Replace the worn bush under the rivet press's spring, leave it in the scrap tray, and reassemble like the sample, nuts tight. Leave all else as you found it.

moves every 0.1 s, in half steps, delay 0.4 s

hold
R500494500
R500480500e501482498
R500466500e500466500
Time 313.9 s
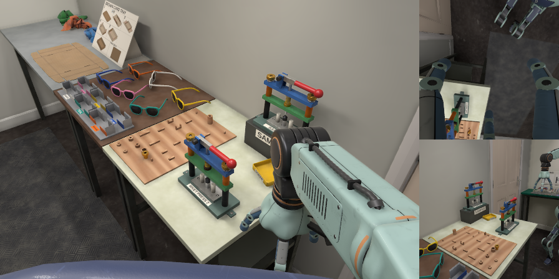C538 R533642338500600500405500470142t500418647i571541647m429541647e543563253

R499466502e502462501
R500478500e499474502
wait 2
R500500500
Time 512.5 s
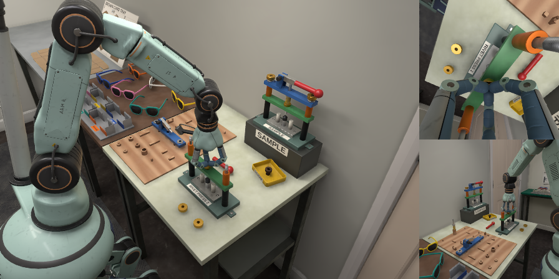C538 R500675435501600501576499564002t500491632i508504631m491504632e431561421

R500524500i502502503
R500530500t500497503
R500500500t500498502i501501502m500501502
Rt500501501i497499500m502499500
Rt500505498i494496496m505496496
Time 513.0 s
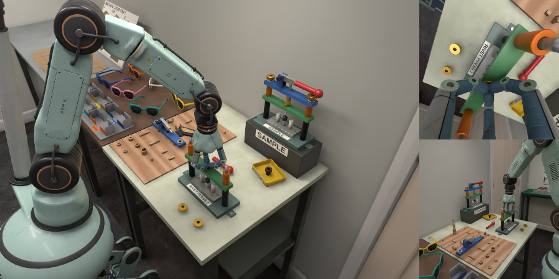C538 R500676435501600501576498565002t500491631i508504631m492505631e431561421

Rt500505497i493496495m506496495
Rt500504498
hold
R498498499t500502499i496498498m503498498
R498488499t500501500i498499499m502499499
R500472500t500498501i501501501m498501501
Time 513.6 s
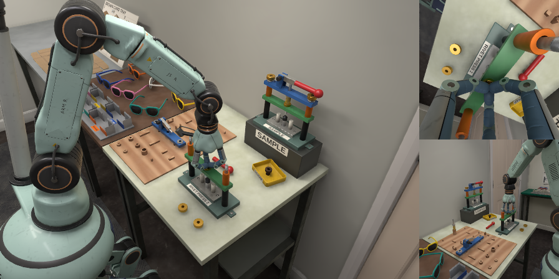C538 R500676435501600501576499565000t500492631i507504631m493504631e431561421

R500456500
R500452500
R499470502
R499490502
R500500500
R500498500
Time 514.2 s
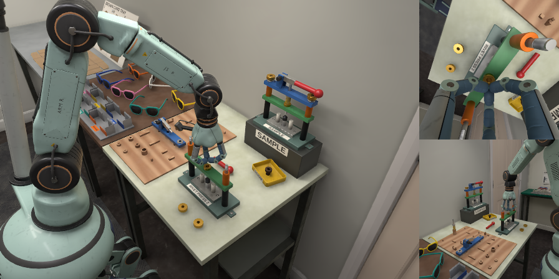C538 R499669435501600501576499564003t500490632i508505632m492505632e428560420

R500488500
R500476500
R503462505500498500500
R505450512500496500500
R509448530500492500500
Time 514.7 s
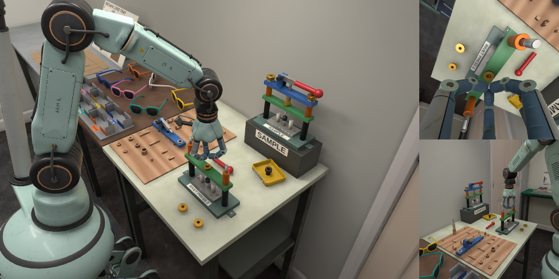C538 R499666435501600501576499565003t500490632i508505632m491505632e426559420

R512452546500488500500
R513464544500488500500
R510474533500490500500
R505486518500494500500
hold
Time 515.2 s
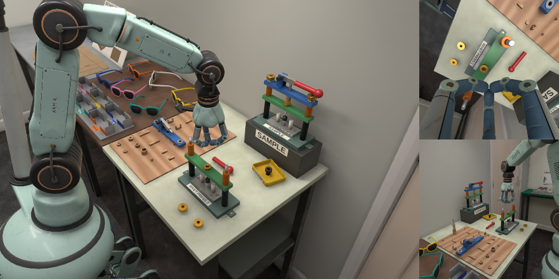C538 R501653441501600501572499569003t500490632i508505632m491505632e423558419

hold
hold
Rt500497503i503501503m497502503
Rt500482512i516509512m484509512
Rt500458518i539522518m462522518
Rt500443512i551530512m449529512
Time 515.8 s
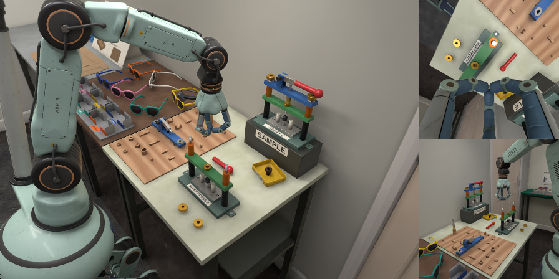C538 R502650445501600500569499572003t500490632i508505632m491505632e423559420

Rt500451502i545526502m455526502
Rt500469496i528516496m472516496
Ri513507496
Rt500495498
hold
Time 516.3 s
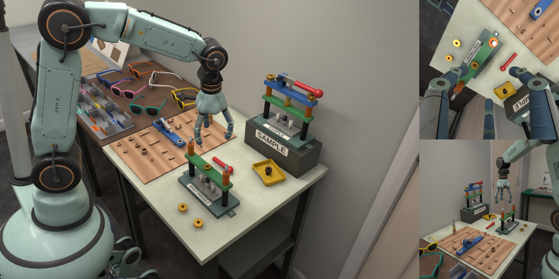C538 R502650445501600501569499572104t500439651i552530651m448530651e423559420

R500500506500498500500t500512499i490495499m510495499
R500500521500496500500t500513500i490494500
R498500539500494500500t500511499i491495499m508495499
R495500555500492500500t500507500i491494500m509495500
R493500575500488500500t500505500i490494500m510494500
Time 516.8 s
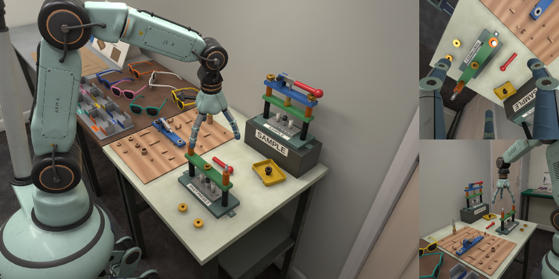C538 R502650446501600501569499572142t500419647i570540647m430540647e423559420

R492500596499484502500t500505500i490494500m510494500
R492500611500482500500t500505500i490494500m509494500
R492504615500482500500t500507500i490494500m510494500
R493508613502484501500t500508500i490494500m510494500
R497518613502486501500t500509500i490494500m510494500
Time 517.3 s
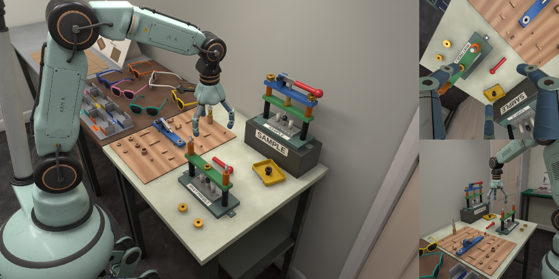C538 R501650460501600500563499578108t500436647i553530647m447531647e426560423

R501526616502486501500t500509500i489494500m510494500
R506532613502488501500t500508500i489494500m511494500
R506536611503490499500t500511500i489494500m511494500
R506538613503490499500t500512500i489494500m511494500
R506534607502490501500t500512500i495497500m505497500
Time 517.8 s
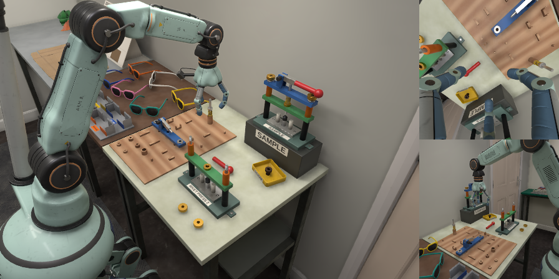C538 R499652491500600499550500586078t500447647i538522647m461522647e435566435

R506532599502490501500t500512500i495498500m505497500
R505528582503492499500t500509500i499499500m501499500
R504520560503494499500t500508497i487493495m513493495
R502512539t500505500i499499500m502499500
R502508526500498500500t500508498i491495496m510495496
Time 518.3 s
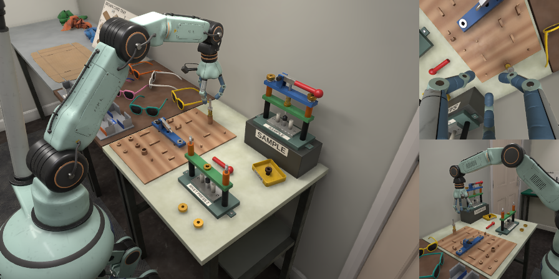C538 R501662524500600500541501591044t500466647i524514647m475514647e446586458

R503506518500498500500t500516494i483490491m517490491
R502506513t500499501i504503502m496502502
R500502506
hold
hold
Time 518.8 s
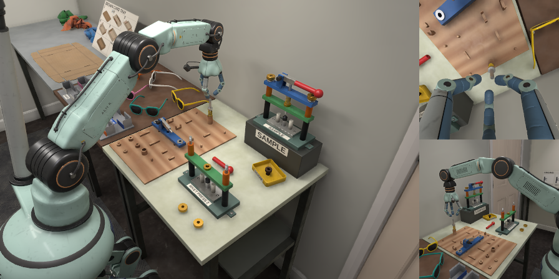C538 R501666535500600500537500593014t500481644i512507642m488507642e449596466

hold
Ri501500500m499501500
R500500500500498500500
hold
hold
R500506500t500501500m501500500
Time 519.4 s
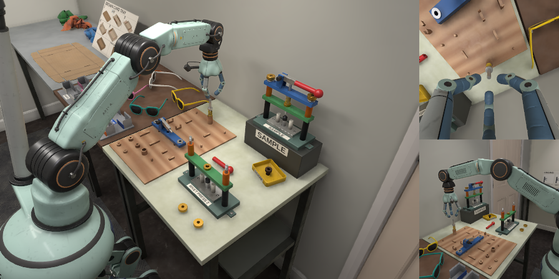C538 R501666535500600500537500593033t500475647i521513647m479512647e449597466

R500516500i499500500
R500526500
R502532501
R501540498
R501548498
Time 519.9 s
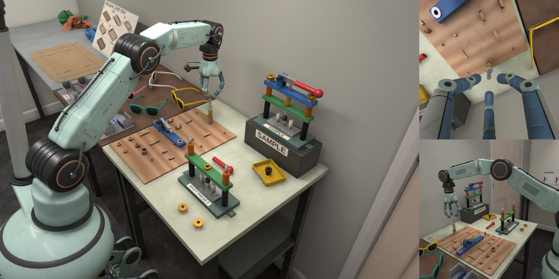C538 R501667535500600500536500593034t500475647i522513647m479513647e449597466

R501550498
R500550500
R500546500
R500540500
R501528498
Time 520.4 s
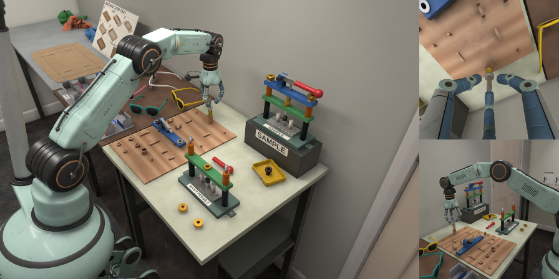C538 R502678535500600500537500593032t500476647i521513647m479513647e450598467

R501522498
R500514500
R500508500
R500504500
hold
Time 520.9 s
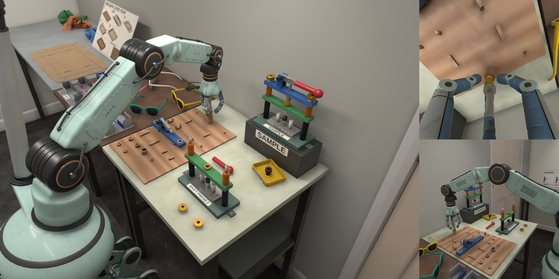C538 R502688535500600500537500593032t500476647i521513647m479513647e451602469

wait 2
Rt500505500i496497500m505497500
hold
Rt500505500i495497500m505497500
Rt500505500i495497500m505497500
Rt500505500i495497500m505497500
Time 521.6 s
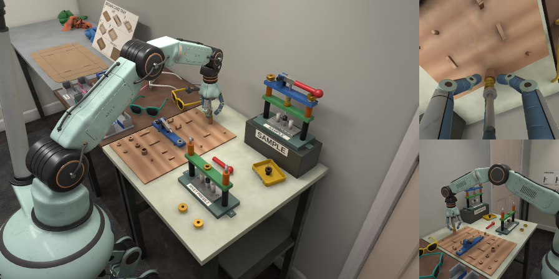C538 R502690535500600500537500593032t500476647i521512647m479512647e451602469

Rt500505500i495497500m505497500
Rt500505500i495497500m505496500
Rt500503498i495497497m505497497
Rt500508496i489493493m511493493
Rt500513493i483490489m517490489
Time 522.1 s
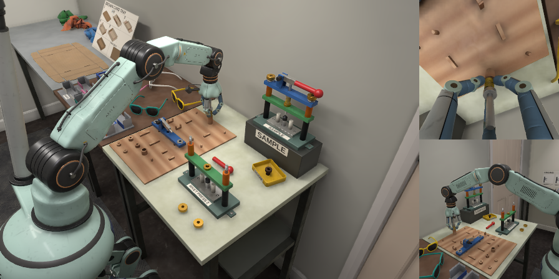C538 R502690535500600500537500593016t500484647i514508647m486508647e451602469

R500498500t500513493m516491489
R500492500m516491490
R500482500
R500474500t500510495i486492492m512493493
R500466500t500509496i489493494m510494495
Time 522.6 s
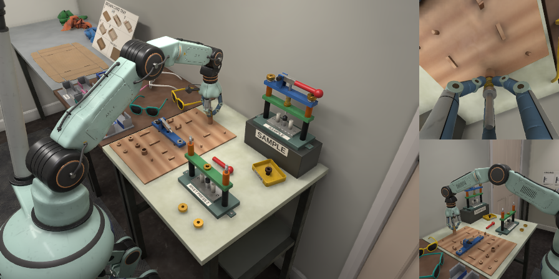C538 R502690535500600500537500593012t500486647i512507647m489507647e451602469

R498456499i489493493
R498446499t500510495i487492492m512493493
R499438497t500511494i485491491m514492491
R500442479t500513493i484490490m515491490
R503446451
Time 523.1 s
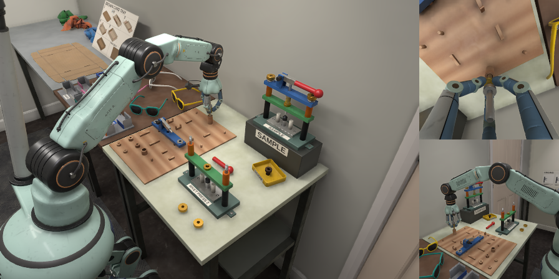C538 R502685535500600500537500593012t500486646i512507647m489507646e450600468

R506454424m514491491
R505458411
R505464405
R504468396
R503474392
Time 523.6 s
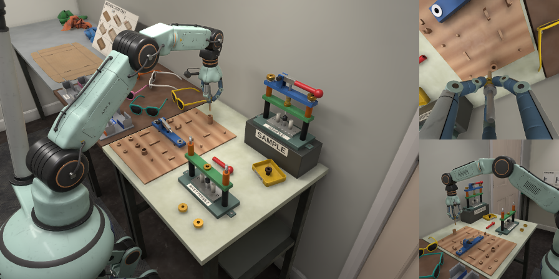C538 R502670530500600500537500593011t500486646i512507646m489507646e448592463

R504478390
R503480394
R503482392
R503482392
R503482392
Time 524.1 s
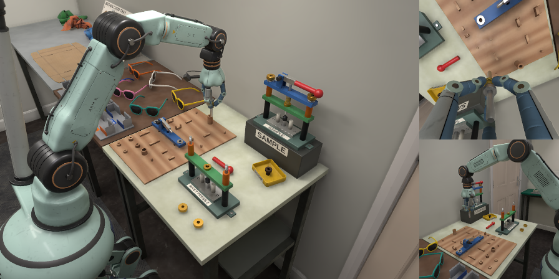C538 R503661503500600501537499593011t500486646i512507646m489507646e442575445

R502482396
R499486399
R495492404
R492498413
R489502423
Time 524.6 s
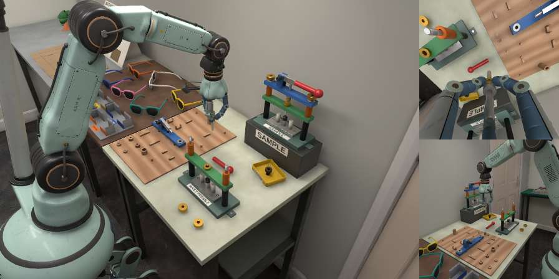C538 R504656474500600501536499593011t500486646i512507646m489507646e434565430

R487504431
R488504439
R489504450
R491502462
R494502473
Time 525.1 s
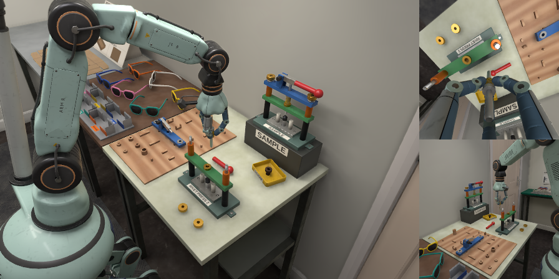C538 R502654449500600501536499593011t500486646i512507646m489507646e426560422

R495502482
R497500489
R500500494i484489490m513492492
hold
hold
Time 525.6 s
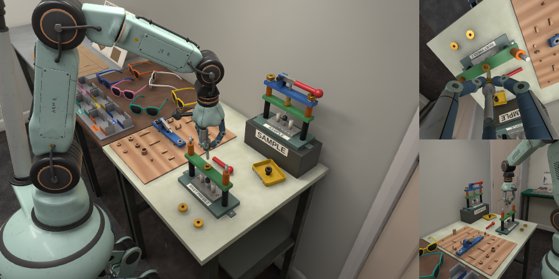C538 R499655436500600500536500593011t500486646i512507646m489507646e421558419

R500498500
hold
hold
hold
hold
R500502500
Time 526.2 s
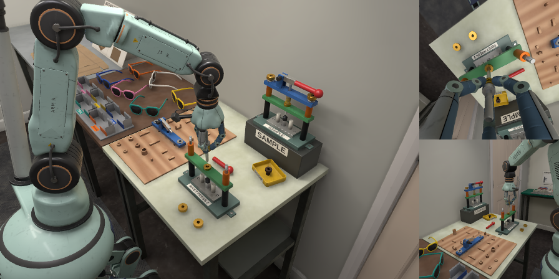C538 R499655435500600500536500593011t500486646i513507647m489507646e421558419

R500506500
R502510501499500502500
R502512501
R502512501501500503500
R500510500501500503500
R503510499
R502510501
R500510500
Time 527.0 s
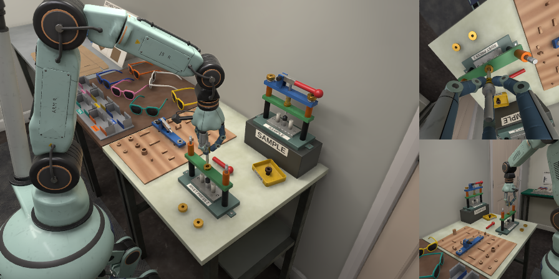C538 R500658435499600500536500593011t500486646i513507647m489507646e423558419

R500510500
R500512500
R500512500499500502500
R500510500
R500510500
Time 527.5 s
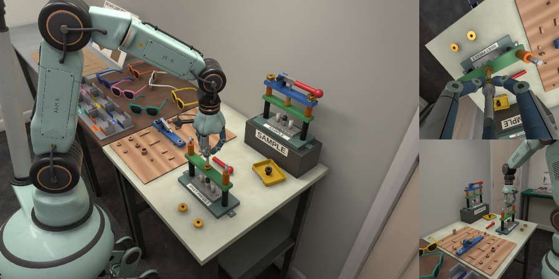C538 R500661435499600500536500593011t500486646i513507647m489507646e425559419

R498510499
R500510500
R500510500
R500512500
R500510500
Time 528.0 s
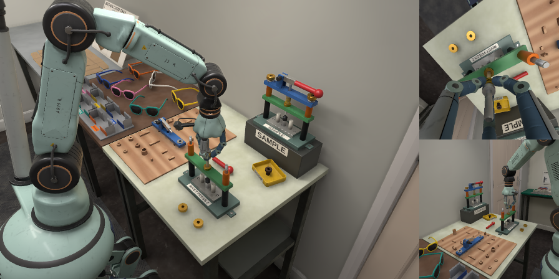C538 R500664435498600500536501593011t500486646i513507647m489507646e427560420

R500510500
R500510500
R500512500
R500512500
R500510500t501513493i484489489m512491493
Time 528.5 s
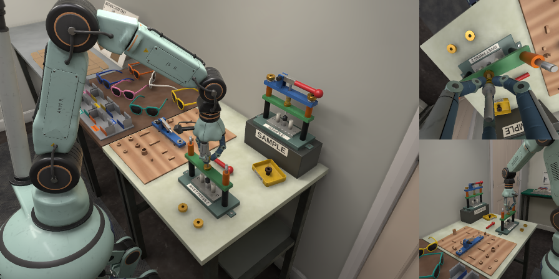C538 R500667435498600500536501593011t500486646i513507647m489507646e428560420

R500510500
R500510500
R500510500
R500510500
R500500500
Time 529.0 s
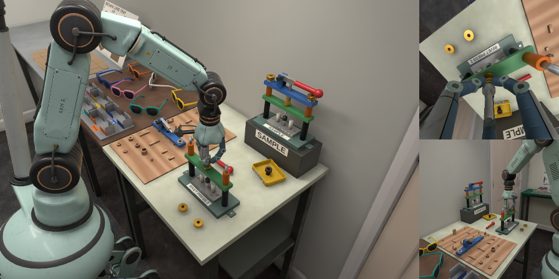C538 R500670435498600500536501593011t500486646i512507646m489506646e430561421

R500498500
hold
hold
hold
hold
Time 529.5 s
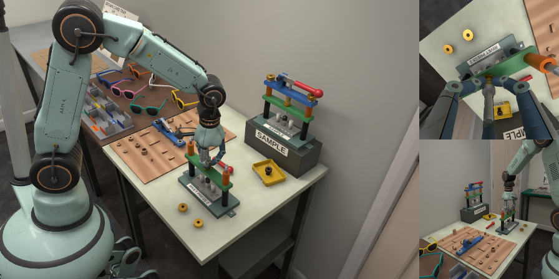C538 R500671435498600500536501593011t500486646i512507646m488506647e430561421

hold
Rt501513493m514493492
hold
Rt501512494i486490491m512493493
Rt500505497i493495496m505496497
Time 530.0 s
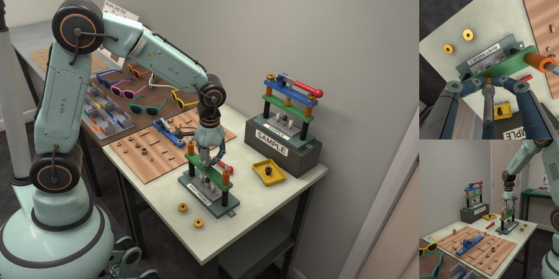C538 R500671435498600500536501593011t500486646i512507646m488506647e430561421

Rt500499500i501500500m499500500
Rt500498500i502501500m498501500
Rt500496500i503502500m496502500
Rt500487500i511507500m487508500
Rt500476500i521512500m478513500
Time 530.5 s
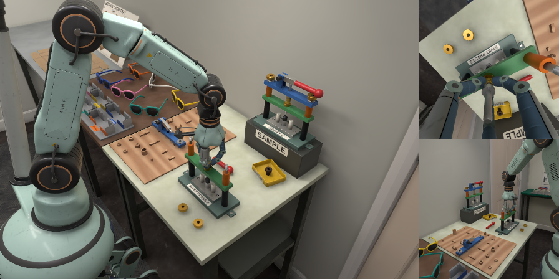C538 R500671435498600500536501593012t500485646i513507646m489507647e430561421

Rt500473500i524515500m475515500
Rt500482500
hold
Ri504502500
hold
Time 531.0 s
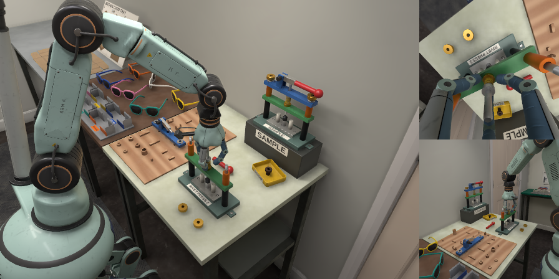C538 R500671435498600500536501593040t500470647i524513647m476514647e430561421

hold
R500492500
R500482500
R498468499
R500452500
R500432500
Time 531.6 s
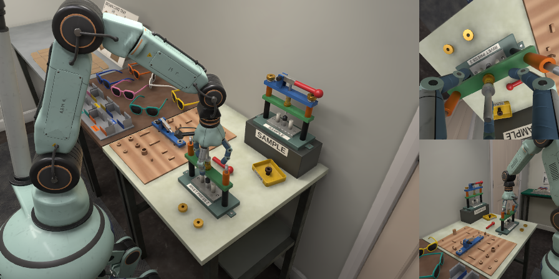C538 R500671435498600500536501593079t500452646i541524647m459524647e430561421

R499412502
R485424527500506500500
R468452561501512498500
R457480587501516498500
R453494594500518500500
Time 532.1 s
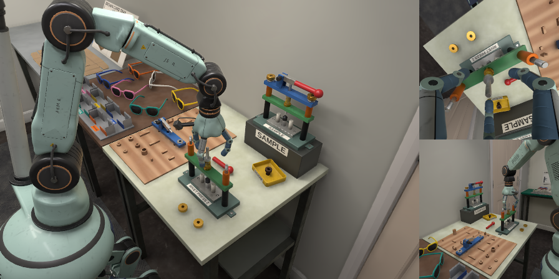C538 R500660435498600500536501593079t500452647i541524647m459524647e425559419

R452498598500520500500
R452500598501520498500
R449506599503518499500
R450514597503518499500
R451532593502518501500
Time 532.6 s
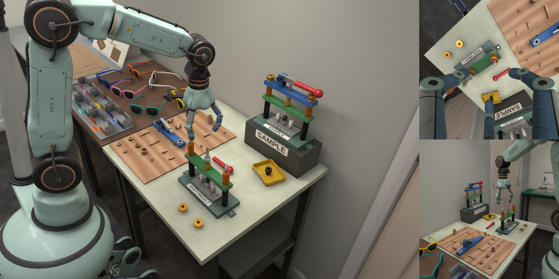C538 R490648454499600500548501588079t500452646i541524647m459524647e417557419

R453548586502516501500
R455560582502514501500
R453564580502514501500
R456566578502516501500
R456566578502516501500
